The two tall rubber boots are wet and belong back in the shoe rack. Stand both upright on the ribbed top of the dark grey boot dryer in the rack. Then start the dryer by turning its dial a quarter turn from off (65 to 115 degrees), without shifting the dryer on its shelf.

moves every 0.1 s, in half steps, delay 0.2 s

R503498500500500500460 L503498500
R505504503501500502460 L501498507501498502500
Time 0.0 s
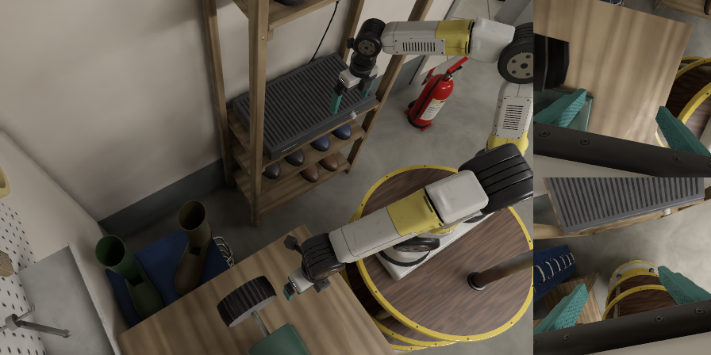C564 R576755440500600500585500553110e651661403 L536765300500600500585500553110e610654322

R511514507505502503460 L500498518503496503500
R519532516509504508500 L498498541507492505500
R527550529513504512460 L493498566511486507500
R536564540517506517478 L481502586513480510500
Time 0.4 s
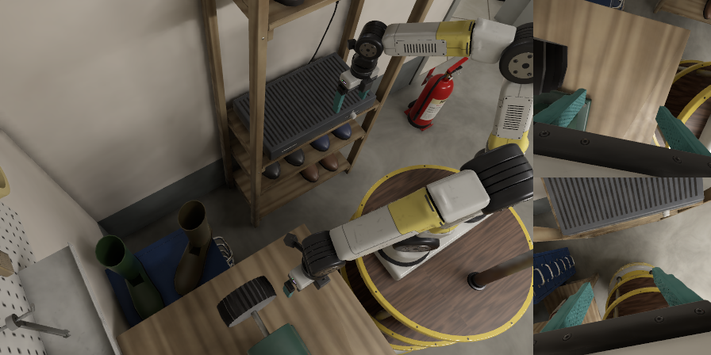C564 R577758441499600502585500552083e652660403 L536765303499600501584500555110e610654322

R540574545520508520500 L468508595514476514500
R542580543518508524500 L455514593514474514500
R540580545516506525500 L442520586514474514500
R540578545515506527500 L430528575513474515500
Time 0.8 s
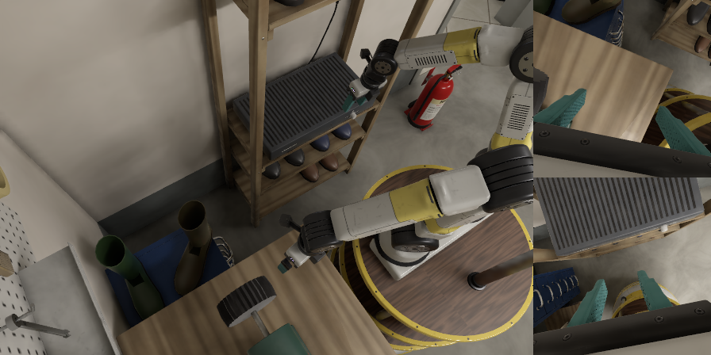C564 R584773450486598515588505548050e658659402 L530766322490599510574501567110e613654322

R542578543512506527500 L421532564513474515500
R542578543512506527500 L417534557511474517500
R540578545510506528500 L414536550510476515500
R540578545509506529500 L411536547510476515500
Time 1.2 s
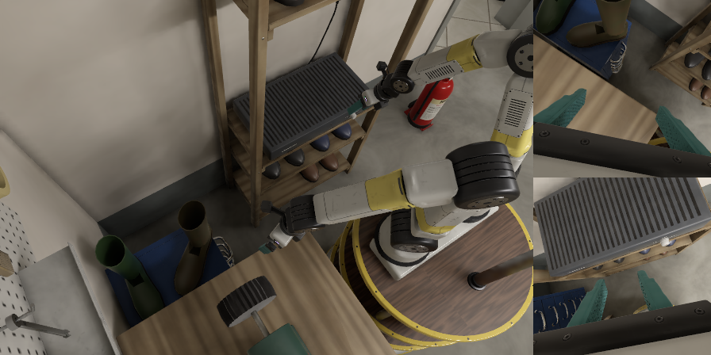C564 R593791460469591525588518545050e659660407 L514773338478596515559501581110e602654323

R542576546507506530500 L410536545509476516500
R540576545507504530500 L409536541507476518500
R541576542507504530500e504584617 L407536539507476518500
R541576542506504532500e514598619 L406534538507476518500
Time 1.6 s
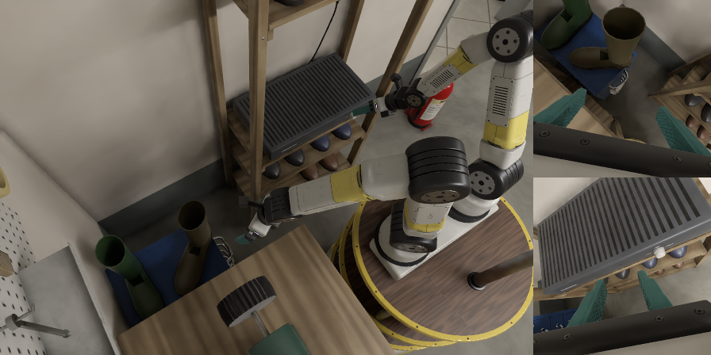C564 R602808470451581532584533543050e658668424 L494781348465592516543501590110e584657327

R541576542503502531500 L406536535507476518500
R539570540505502530500 L412534532507478518500
R537564537503502529500 L420530529504480517500
R529550528502502521500 L435522519502484514500
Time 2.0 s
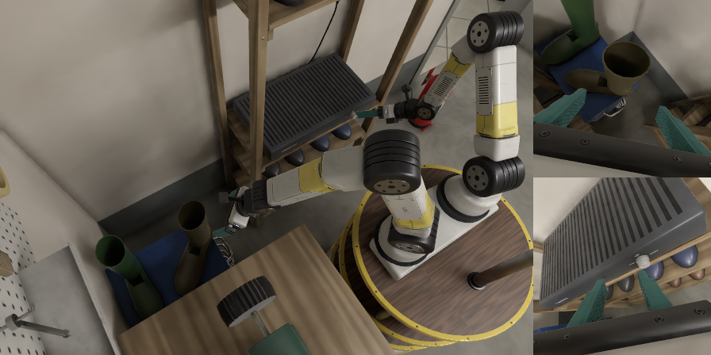C564 R610825479435567536575550542050e662689450 L474789357452587513526500596110e567663335

R520532517500500513500 L458514512501490510500
R511514507501500507500 L477506504501494504500
hold
R502500499
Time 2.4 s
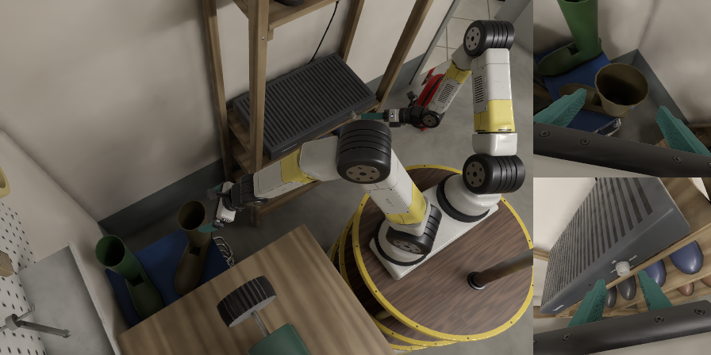C564 R615835484427557537568560542050e671708463 L462794361444582509516500599110e556670344

hold
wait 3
R502498499 L502498496
hold
hold
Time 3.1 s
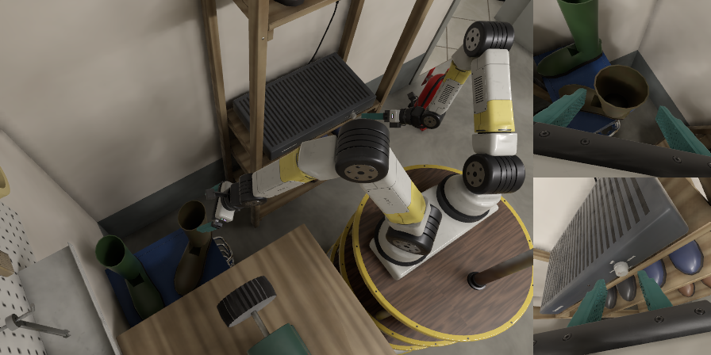C564 R616835484427556538568560542050e672709464 L462794361444582509516500599110e556670345

R502498499 L502500499
L497506500501496502500
L492514499500490500500
L481528503500482500500
L474538506500478500500
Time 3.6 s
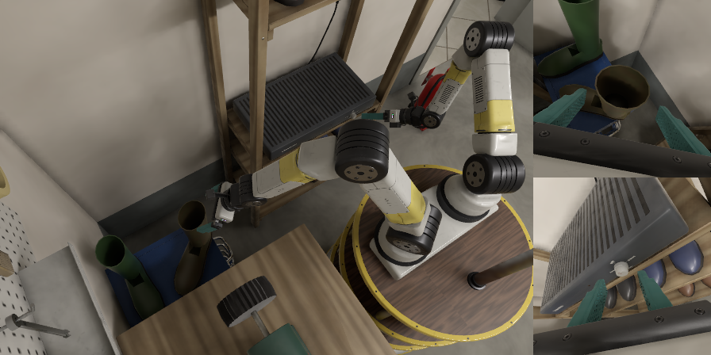C564 R616835484427556538568560542050e672709464 L461795361443582509515500599110e555671345

L469544503498482501500
L467546502498488501500
L469544497501494502500
L473540496
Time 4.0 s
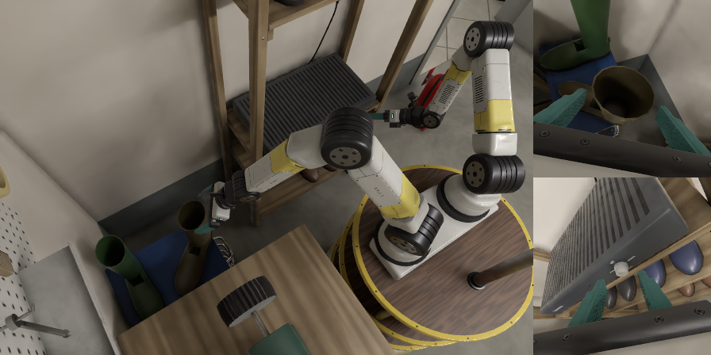C564 R616835485427556538568560542050e672709464 L456802362443582500501500600110e549678357

R500498497 L477534498
L482528500
L483522499500500500500
L487518498
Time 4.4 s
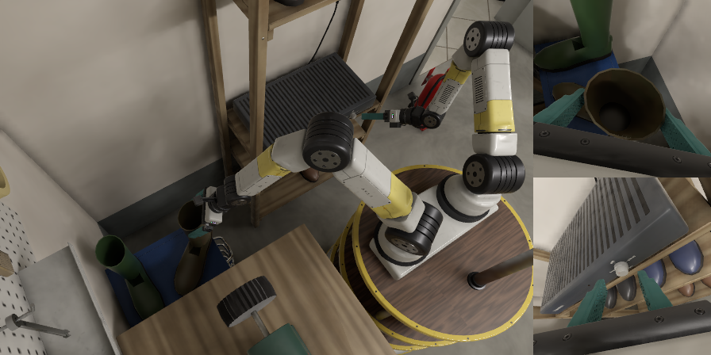C564 R616835484427556538568560542050e672709464 L450811362443582499498500600110e541685359

L493510498
hold
hold
L502498499500500500460
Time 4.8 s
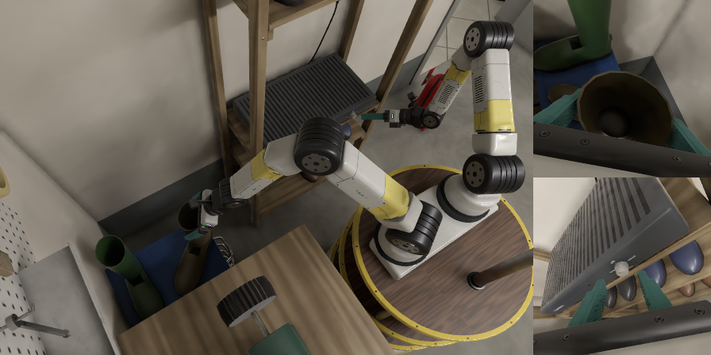C564 R615835484427556538568560542050e672709464 L446816362443582499498500600110e538689359

L502498499500500500460
L502498499500500500460
hold
L502498499500500500460
L502498499500500500490
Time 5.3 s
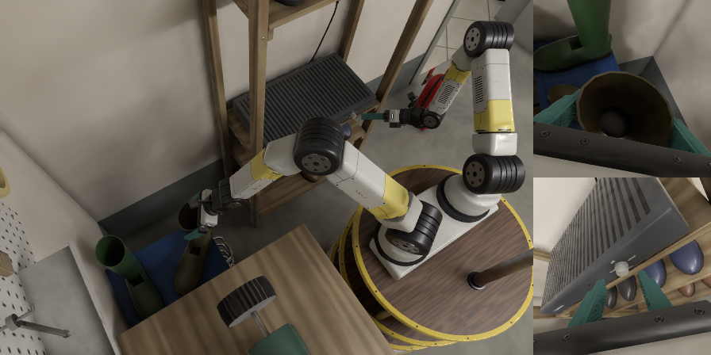C564 R615835484427556538568560542050e672709464 L446816362443582499498500600104e538689359

L502498499500500500490
L502498499500500500490
L502498499500500500490
L502498499500500500490
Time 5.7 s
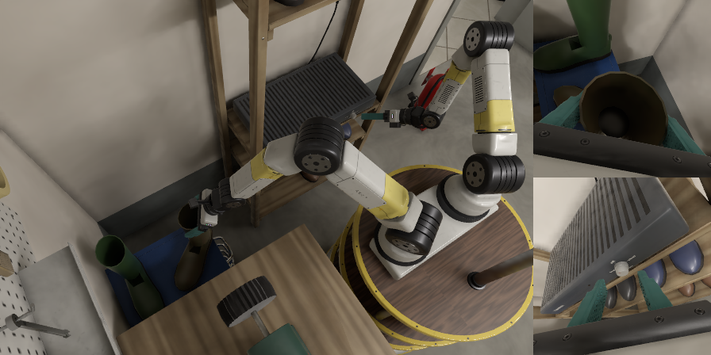C564 R615835484427556538568560542050e672709464 L446816362443582499498500600095e538689359

L502498499500500500490
L502492499501500502490
L502486499500500500490
L500472497500500500490
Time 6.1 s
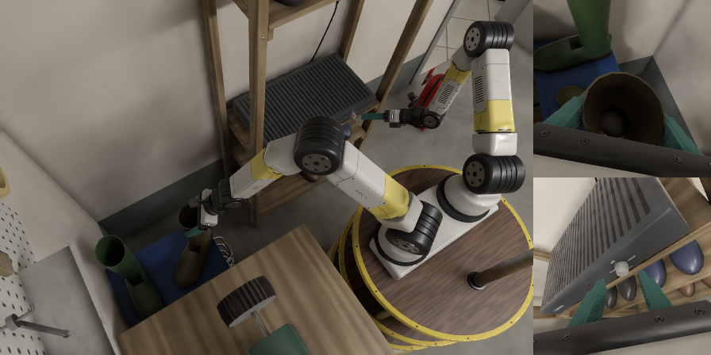C564 R615835484427556538568560542050e672709464 L446816362443582499498500600089e538689359

L502460499498500501490
L503454497498500501490
L503456500498500501490
L502466499500500500490
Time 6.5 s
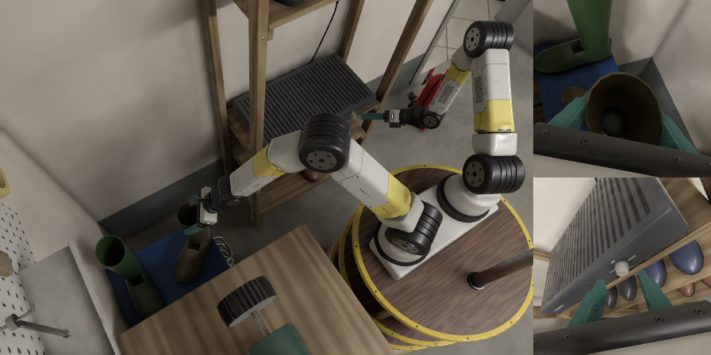C564 R615835484427556538568560542050e672709464 L446810362443582499498500600083e540687359

L503478500501500502490
L502488496500500503490
L503494497498500501490
L502498499497500500490
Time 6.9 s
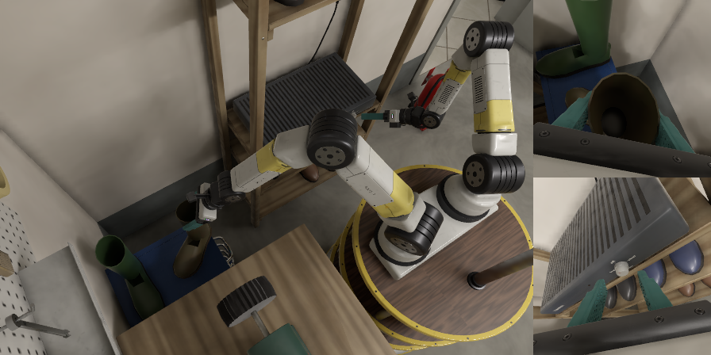C564 R615835484427556538568560542050e672709464 L446804362443582499498499600077e544683360

L502498499498500501490
L502496499500500500490
L503494497500500500490
L504494499
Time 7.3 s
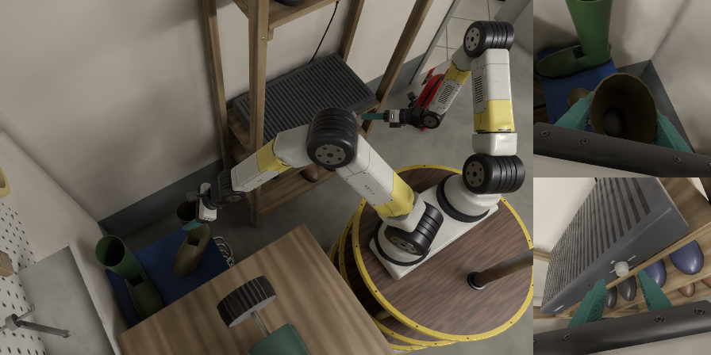C564 R615835484427556538568560542050e672709464 L446805362442582499498500600074e544683361

L508488504498502501500
L518478509500504500500
L542470525500510500500
L566468538498516501500
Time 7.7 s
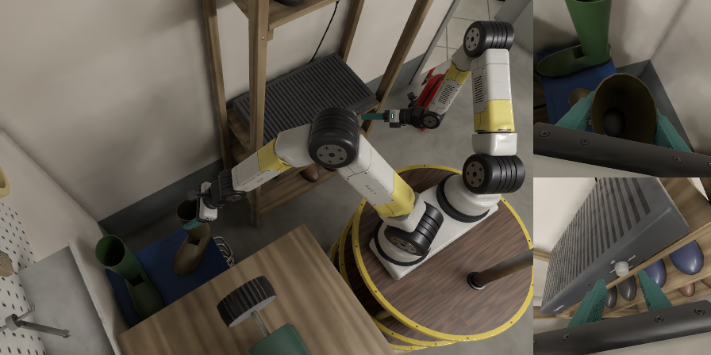C564 R615835484427556538568560542050e672709464 L447803363442582499499500600073e545682360

L584468550500518500500
L589468553500520500500
L592468556500522500500
L593470555499522498500
